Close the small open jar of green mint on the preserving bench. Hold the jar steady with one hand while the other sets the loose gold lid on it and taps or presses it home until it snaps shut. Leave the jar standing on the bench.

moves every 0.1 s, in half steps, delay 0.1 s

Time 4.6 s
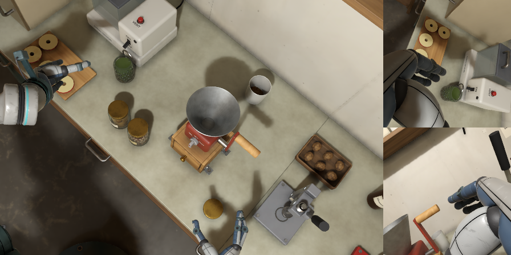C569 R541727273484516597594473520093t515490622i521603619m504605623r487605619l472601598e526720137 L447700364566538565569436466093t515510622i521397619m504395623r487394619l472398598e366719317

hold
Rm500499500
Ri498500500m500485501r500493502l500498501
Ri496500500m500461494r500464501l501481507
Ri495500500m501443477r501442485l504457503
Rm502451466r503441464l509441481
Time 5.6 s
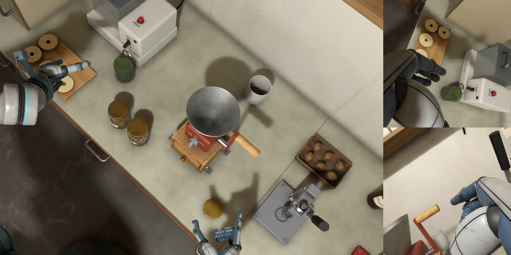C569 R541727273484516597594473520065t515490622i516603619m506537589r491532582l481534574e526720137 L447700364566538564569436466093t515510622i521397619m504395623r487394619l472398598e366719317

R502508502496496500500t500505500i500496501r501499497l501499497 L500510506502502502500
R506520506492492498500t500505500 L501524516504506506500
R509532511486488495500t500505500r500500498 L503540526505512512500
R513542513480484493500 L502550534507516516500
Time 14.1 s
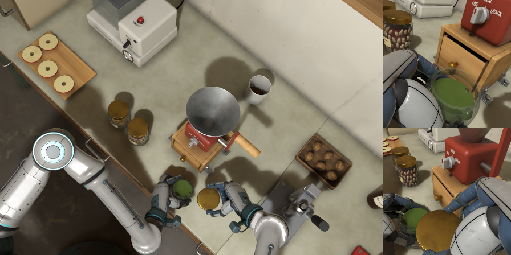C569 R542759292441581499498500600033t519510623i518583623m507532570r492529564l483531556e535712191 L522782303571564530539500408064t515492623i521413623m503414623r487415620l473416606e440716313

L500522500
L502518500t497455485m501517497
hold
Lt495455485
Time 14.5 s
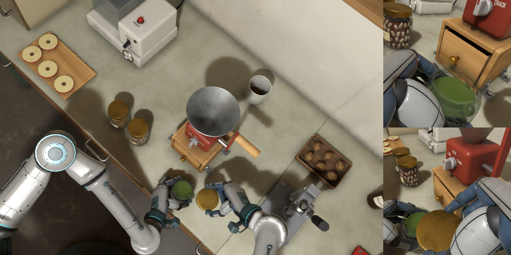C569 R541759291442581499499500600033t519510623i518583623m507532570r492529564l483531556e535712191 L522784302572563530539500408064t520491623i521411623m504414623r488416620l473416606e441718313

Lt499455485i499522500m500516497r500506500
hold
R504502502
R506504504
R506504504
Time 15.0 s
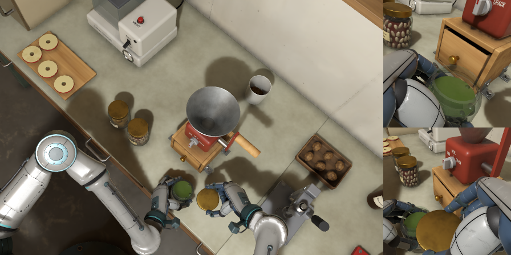C569 R541759291442581499499500600033t519510623i518583623m507532570r492529564l483531556e535712191 L522784302571563530539500408063t521491623i521412623m504414623r488417620l473416606e441717313

hold
hold
R502502502
R491504510500494502500 L502514502
R479508517500488500500
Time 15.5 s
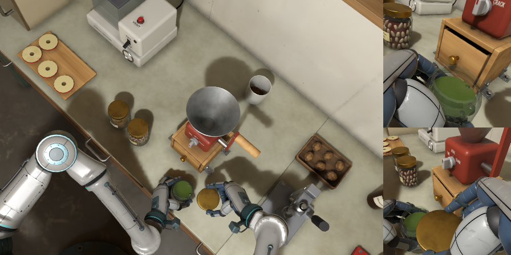C569 R541759292441581499498500600033t519510623i518583623m507532570r492529564l483531556e535712192 L522784302571563530539500408063t522491623i521412623m504414623r488417620l473416606e441717313

R467514524500482500500 L502512502
R460514528500476500500 Lt497456485
R456514530500474500500 L502510502
R456514530500476500500
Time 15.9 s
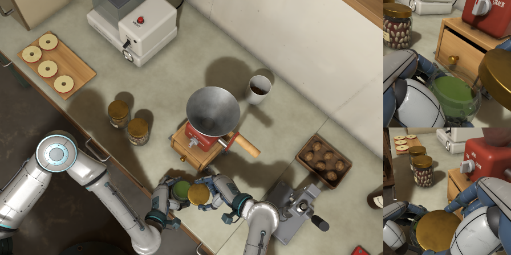C569 R533762296442581490483500599033t519510623i518583623m507532570r492529564l483531556e534714199 L522784302571563530539500408063t521491623i521412623m504414623r488417620l473416606e441717313

R463514526500480502500 L502508502
R469510522500482502500
R475508517500486500500 L500506502t496456485
R481506513500490500500 L500506502
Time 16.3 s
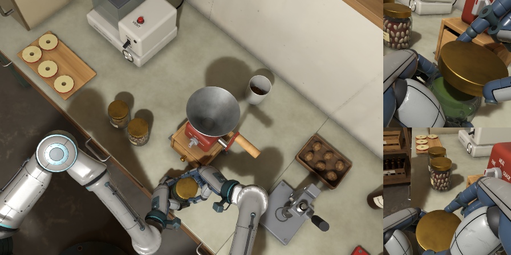C569 R525764301444581481468500595033t519510623i518583623m507532570r492529564l483531556e531718208 L522784302571564530539500408063t521491623i521412623m504414623r488417620l473416606e441717313

R492504508500494500500
hold
hold
hold
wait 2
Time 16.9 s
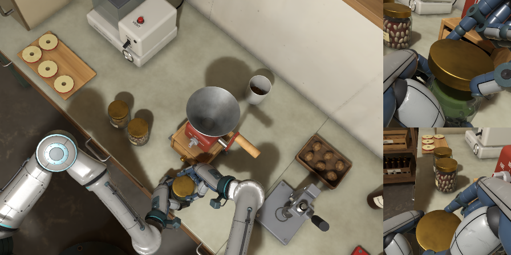C569 R523764302445581479465500594033t519510623i518583623m507532570r492529564l483531556e529719211 L522784302571564530539500408063t521491623i521412623m504414623r488417620l473416606e441717313

R500500500
hold
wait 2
R502508502498500498500 Lt495456485
R504516502496500494500
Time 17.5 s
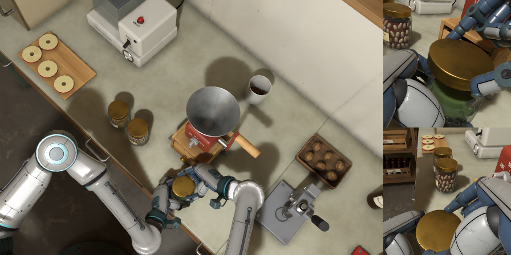C569 R523764302445581479465500594033t519510623i518583623m507532570r492529564l483531556e529719211 L522784302571563530539500408063t521491623i521412623m504414623r488417620l473416606e441717313

R504520502496500494500
R504518500498500494500
R502518500
R502516500
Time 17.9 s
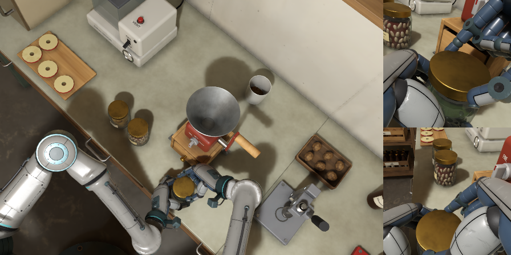C569 R524768302449583478465503593033t519510623i518583623m507532570r492529564l483531556e529719212 L522784302571563530539500408063t520491623i521412623m503414623r487416620l473416606e441717313

R502514502
R502514502
R500514500
R500514500
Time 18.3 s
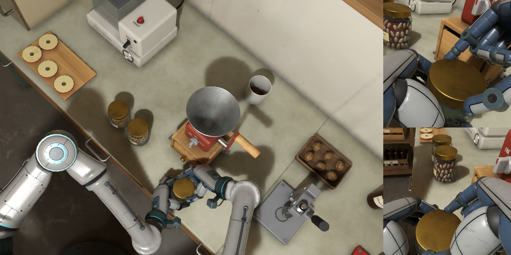C569 R524771302449583478465504594033t519510623i518583623m507532570r492529564l483531556e529720212 L522784302571563530539500408063t520491623i521412623m503414623r487416620l473416606e441717313

hold
hold
R500510502
R500516502
R500520502
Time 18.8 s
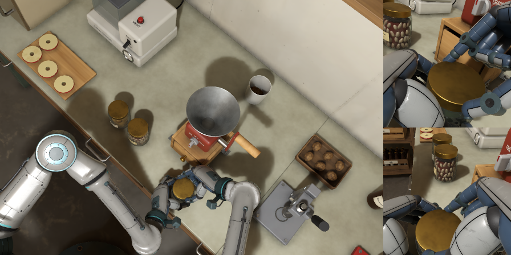C569 R524772302449583478465503594033t519510623i519583623m507532570r492529564l483531556e529720212 L522784302571563530539500408063t520491623i521412623m503414623r487416620l473416606e441717313

R500522502
R500524502t499543486
R500526502
hold
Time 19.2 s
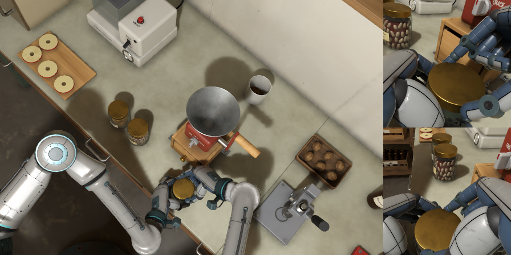C569 R524773302449583479465502594033t521509623i520583623m507532570r492529564l483531556e529721212 L522784302571563530539500408063t520491623i521412623m503414623r487416620l473416606e440717313

hold
hold
R500518502t498523496i499476498r500500499
R500512500t499500500i500501500r500500501l500500501
R500506500t500498500i500502500r499500500l500500499
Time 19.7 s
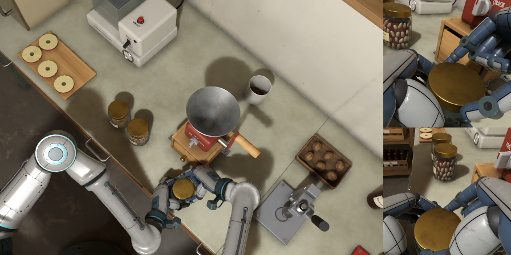C569 R524773302449583479465502594034t522509623i519583623m507532570r492529564l483531556e529721212 L522784302571563530539500408063t520491623i521412623m503414623r487416620l473416606e440717313

R502502500t500496500i501503500r500500499l501500500
R502498500t499491499i500508498m500500504r500500503l500500502
Rt496488499i498515497m500502510l500500509
Rt495492499i497510497m500502511r499502509l500500506
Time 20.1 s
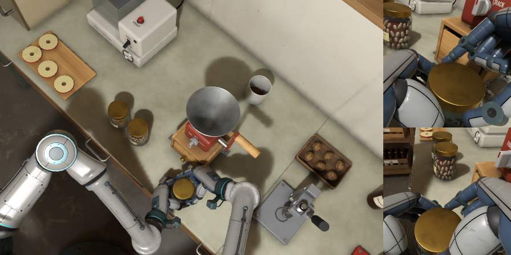C569 R524773302449583478465503594046t521501623i520591622m507532573r492529566l483531558e529721212 L522784302571563530539500408063t520491623i521412623m503414623r487416620l473416606e440717313

R502498502t496498500i497504499m500503510l500501509
R506484502t497501500i498499500m500502507r499502506l500501505
R510468501r500501503l499501504
R518450497i499499500r500501503l500501502
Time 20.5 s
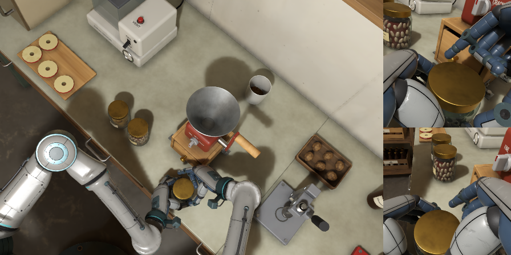C569 R525771302449583478465503594055t516496622i516598620m507535585r491531576l482531567e529720212 L522784302571563530539500408063t520491623i521412623m503414623r487416620l473416606e441717313

R528438494m500501501l500501502 L500504500
R533438490l500501503 L498488500
R533446488 L496468502
R529454488 L485442509i501520500m501517497r501506499
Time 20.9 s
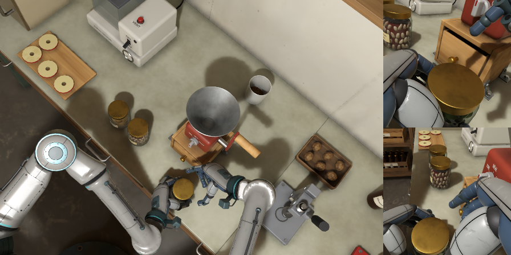C569 R531758300449583478465503594055t515497622i515597620m507536586r491532578l482532569e528717213 L522783302571564530539500408063t516491623i520412623m503413623r487415620l473416606e440717313

R521464489 L471426516e449466519
R510480495 L452424527t503457486m501518497e428466526
L440432539
L439436553t505457486r500508500
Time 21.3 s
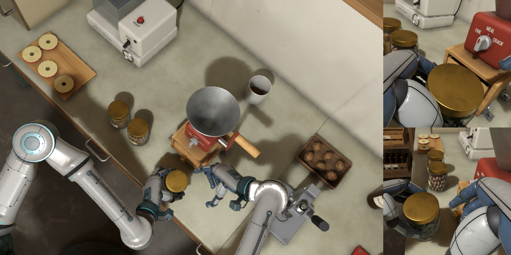C569 R535752299449583478465503594055t515497622i515597620m507536586r491532578l482533570e527716214 L514768307571564530539500408063t514491623i521413623m504413623r488414619l473416606e430710316

L443444561
L450452573
L457464584t505456486
L465472590502500500500
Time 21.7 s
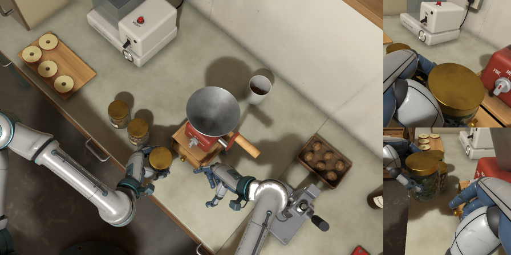C569 R535752299449583478465503594055t515497622i515597620m507536586r491532578l482533570e527716214 L503756321571564529539500408063t516491623i521413623m504413623r488414619l473416606e408707322

L471476597
L475482599500500500500
L477482599e442538505
L477484597
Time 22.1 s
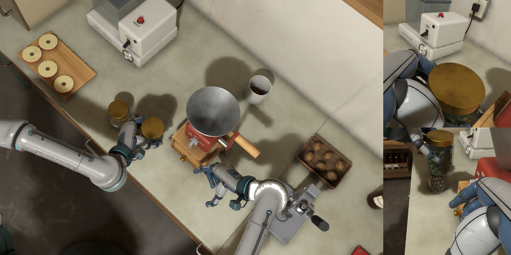C569 R535752299449583478465503594055t515497622i515597620m507536586r491532578l482533570e527716214 L496752343571565529538500408063t518491623i521413623m504413623r488415619l473416606e391713324

L475484599t504456485i499520500r499507500
L473490597
L469496596
L465508592
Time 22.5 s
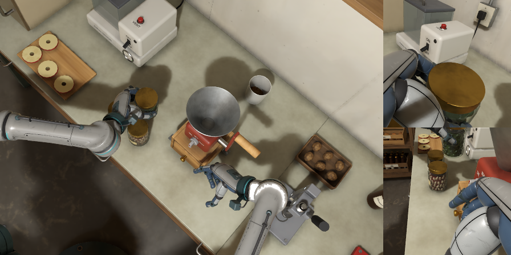C569 R535752299449583478465503594055t515497622i515597620m507536586r491532578l482533570e527716214 L491750364570565529538500408063t520491623i520413623m504414623r487416620l473416606e381719324

L459518588
L451532581
L448544573
L444554567
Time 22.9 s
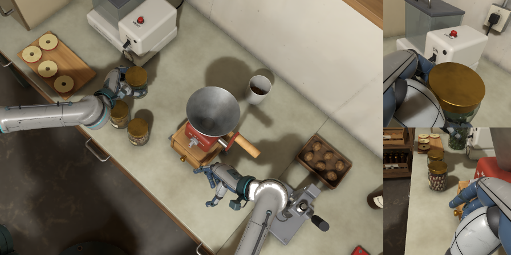C569 R535752299449583478465503594055t515497622i515597620m507536586r491532578l482533570e527716214 L482755383570565529538500408063t520491623i520412623m504414623r487416620l473416606e375725323

L445558561
L447560557
L449558553
L457558548
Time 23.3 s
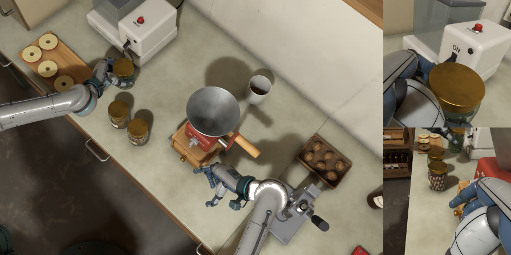C569 R535752299449583478465503594055t515497622i515597620m507536586r491532578l482533570e527716214 L470768397570565529538500408063t520491623i520412623m504414623r486416620l473416606e369730321

Re504508498 L470556538
L487548525
L499544514
R500500498 L506534506
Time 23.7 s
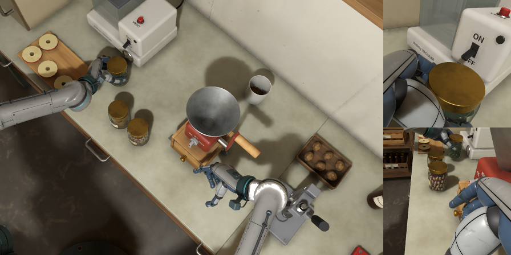C569 R535752299449583478465503594055t515497622i515597620m507536586r491532578l482533570e528717214 L465781404570565529538500408063t520491623i520412623m504414623r486416620l473416606e368733321

L506522502
L502510500t500456485r501506499
L500502498
hold
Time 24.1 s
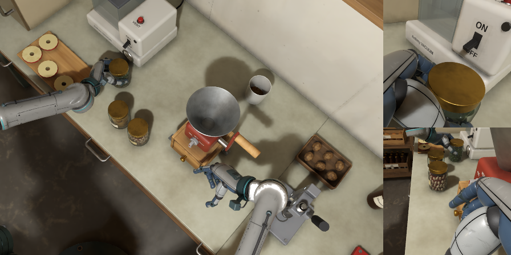C569 R535752299449583478465503594055t515497622i515597620m507536586r491532578l482533570e528717214 L465785405571565529538500408063t521491623i520412623m504414623r487416619l473416606e371733322

L500502500500500500500
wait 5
R498498500
Lt498456485r501507500
R500500500
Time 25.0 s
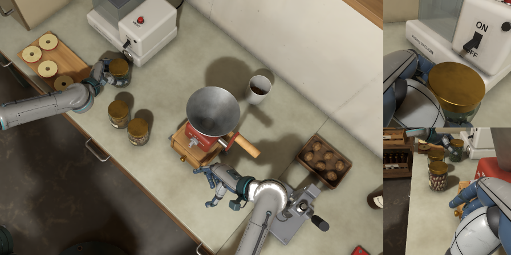C569 R534752299449583478465503594055t515497622i515597620m507536586r491532578l482533570e528717213 L465785405571564529538500408063t521491623i520412623m504414623r487416619l473416606e371733322

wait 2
L502502500t498476496i501510501m500508499r500503500
Lt501500500i499500500m499500500r500500499
Lt500502500i500499500m500498500r500498500l500498499
Lt500503500i500497500m500496500r500496500l500496499
Lt498510499i500491498m501489500r500489500l499490497
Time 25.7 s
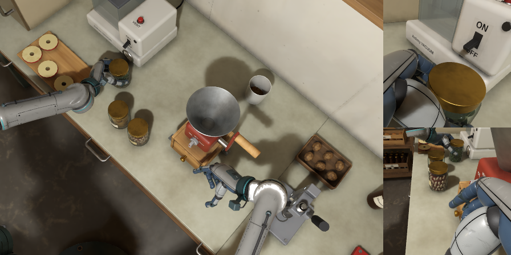C569 R534752299449583478465503594055t515497622i515597620m507536586r491532578l482533570e528717213 L465785405571564529538500408068t521494623i520410622m503412623r487415619l473415605e371733322

Lt496516498i500485496m500487500r500487500l499488496
L500500500t495511499i501486496
Lt496503500i501497499m500496500l500495498
Li500504501r500496500
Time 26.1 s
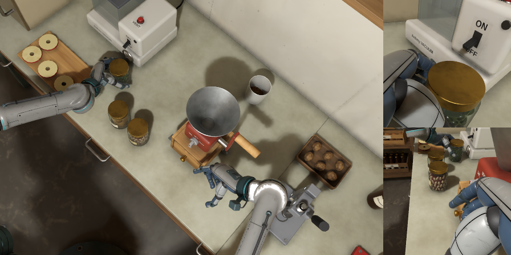C569 R534752299449583478465503594055t515497622i515597620m507536586r491532578l482533570e528717213 L466785405571565529538500408093t517508622i521394618m503399623r487402619l472403601e371733322

Lt499498500i500505502
hold
Ll500499500
L494494498
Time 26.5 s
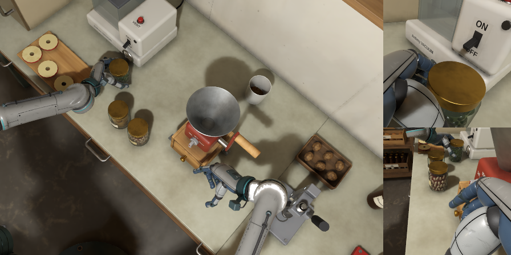C569 R534752299449583478465503594055t515497622i515597620m507536586r491532578l482533570e528717213 L466785405571565529538500408092t515506622i521400620m504399623r487398619l472402600e371733322

L484484493
L473470488
L461456484
L455448482
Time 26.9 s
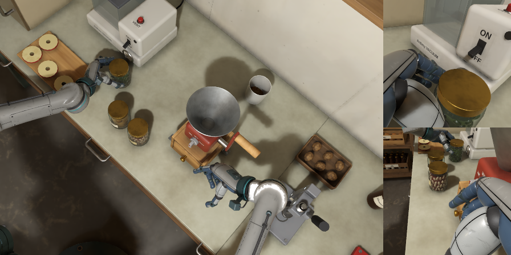C569 R535752299449583478465503594055t515497622i515597620m507536586r491532578l482533570e528717213 L461780403571565529538500408092t515506622i521400620m504399623r487398619l472401600e367734320

L453440481
L457440482
L463446484
L471454488
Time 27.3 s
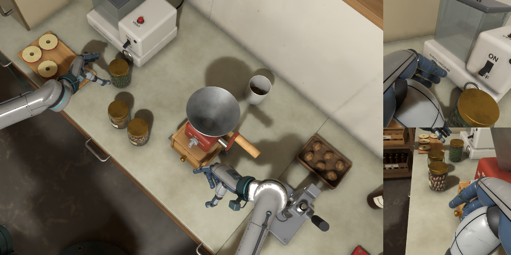C569 R534752299449583478465503594055t515497622i515597620m507536586r491532578l482533570e528717213 L451768399571564529539500408092t515506622i521400620m504399623r487398619l472401600e356739313

L478464491
L486476493
L494490498
hold
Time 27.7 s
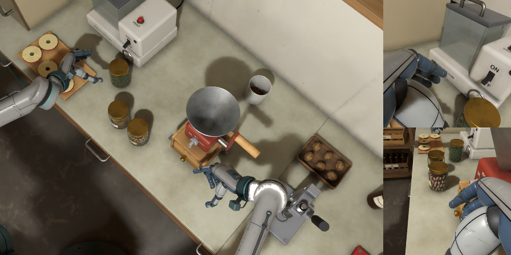C569 R534752299449583478465503594055t515497622i515597620m507536586r491532578l482533570e528717213 L447761397571564529538500408092t515506622i521400620m504399623r487398619l472401600e352742310

hold
hold
hold
hold
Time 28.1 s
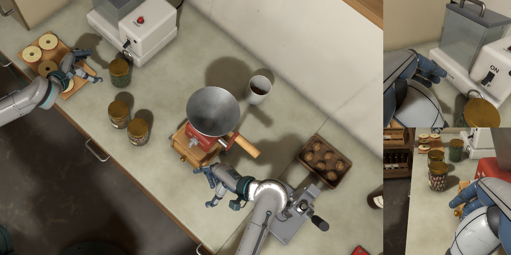C569 R534752299449583478465503594055t515497622i515597620m507536586r491532578l482533570e528717213 L447761397571564529538500408092t515506622i521400620m504399623r487398619l472401600e352742310

hold
hold
hold
hold
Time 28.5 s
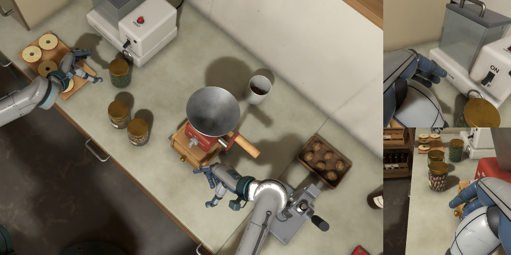C569 R534752299449583478465503594055t515497622i515597620m507536586r491532578l482533570e528717213 L447761397571564529538500408092t515506622i521400620m504399623r487398619l472401600e352742310

done
